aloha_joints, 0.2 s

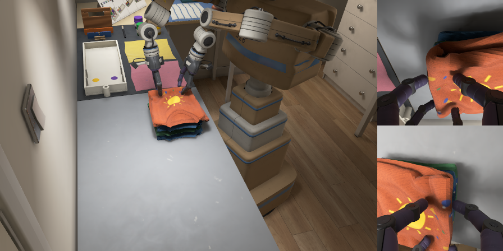R joints 117 5 -130 68 -42 42 -85, 502 -91 860, -1 29 -96, -32 -91 -27, 34, tips 0 -26 146, 0 25 147. L joints 114 -14 -104 85 -67 2 82, 412 -60 860, 31 -16 -94, 33 94 -5, 35, tips 0 27 146, 0 -26 147. Torso joints 389. Base. Camera 1028 848 1584, -45 -62 -65, -82 56 4
[1.986, -0.238, -1.811, 1.481, -1.169, 0.029, 1.423, 0.28, 0.000, 0.027, 0.146, 0.000, -0.026, 0.147, 2.039, 0.091, -2.275, 1.192, -0.737, 0.727, -1.487, 0.27, 0.000, -0.026, 0.146, 0.000, 0.025, 0.147, 0.389, 0.000, 0.000, 0.000]

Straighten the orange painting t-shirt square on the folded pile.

[1.981, -0.214, -1.792, 1.495, -1.146, 0.026, 1.414, 0.34, 0.000, 0.030, 0.146, 0.000, -0.029, 0.147, 2.054, 0.113, -2.274, 1.218, -0.742, 0.726, -1.492, 0.34, 0.000, -0.030, 0.146, 0.000, 0.029, 0.147, 0.389, 0.000, 0.000, 0.000]
